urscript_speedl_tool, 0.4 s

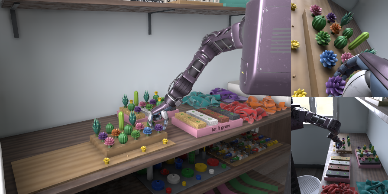R 48 386 945, 0 100 -1, -98 0 22, 32, tips 13 16 104, 20 60 105, 5 61 105, -8 34 53, -17 33 48. Base. Camera 1227, -1 26 97, 100 2 0

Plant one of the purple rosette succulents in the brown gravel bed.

speedl(in_tool([0.001, 0.000, -0.036, 0.00, 0.00, 0.00]), a=5)
rq_move(202)
set_thumb([-0.001, 0.003, 0.001])
set_index([0.000, -0.003, 0.002])
set_middle([0.000, -0.003, 0.000])
set_ring([0.000, 0.000, -0.006])
set_little([0.000, 0.002, -0.009])
set_base([0.000, 0.000, 0.000])
